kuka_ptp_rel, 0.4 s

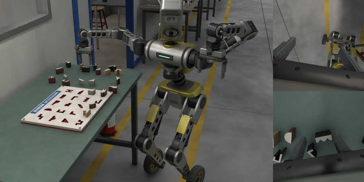R joints 88 123 -81 96 92 -98 -51, 155 -625 81, 0 1 -100, 43 -90 0, 63. L joints 13 133 6 103 136 -98 14, 302 385 294, 0 0 -100, 0 -100 0, 110. Torso joints 290. Base. Camera 1714 1011 907, -72 -55 -42, -60 80 -1

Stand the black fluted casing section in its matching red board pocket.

R: PTP_REL {A1 -0.06, A2 1.24, A3 -2.07, A4 -3.06, A5 -0.43, A6 1.99, A7 -4.38}
